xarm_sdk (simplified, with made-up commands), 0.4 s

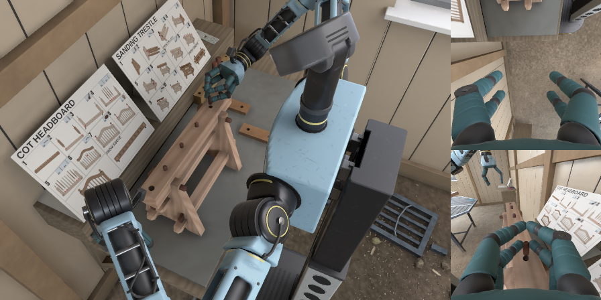R 391 -177 364, 28 94 -18, 96 -29 -1, 0, tips 19 -6 130, 19 7 130, -19 12 131, -19 -12 131. L 334 360 395, 10 -1 -99, -99 3 -10, 72, tips 19 44 131, 19 -44 131, -19 -44 131, -19 44 131. Base. Camera -14 578 1201, 26 -55 -80, -91 -42 0
right.set_servo_cartesian([390.7, -176.8, 363.7, -178.1, -79.5, 71.5])
right.set_gripper_position(0)
right.move_thumb(18.5, -6.0, 130.5)
right.move_index(18.6, 7.1, 130.4)
right.move_middle(-18.6, 12.3, 131.5)
right.move_ring(-18.6, -11.7, 131.3)
left.set_servo_cartesian([333.9, 359.8, 394.5, -174.2, -0.3, -92.0])
left.set_gripper_position(550)
left.move_thumb(18.6, 44.1, 130.6)
left.move_index(18.6, -44.3, 131.1)
left.move_middle(-18.6, -43.9, 131.0)
left.move_ring(-18.6, 44.4, 130.5)
base.move(0.0, 0.0, 0.0)

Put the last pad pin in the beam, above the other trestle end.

right.set_servo_cartesian([390.1, -176.6, 355.1, -179.3, -78.3, 72.7])
right.move_thumb(18.5, -4.1, 130.0)
right.move_index(18.6, 3.1, 129.0)
right.move_middle(-18.6, 5.3, 129.3)
right.move_ring(-18.6, -5.0, 129.1)
left.set_servo_cartesian([333.9, 359.7, 394.6, -174.2, -0.3, -92.0])
left.set_gripper_position(553)
left.move_thumb(18.6, 44.3, 130.6)
left.move_index(18.6, -44.5, 131.1)
left.move_middle(-18.6, -44.0, 131.0)
left.move_ring(-18.6, 45.0, 130.4)
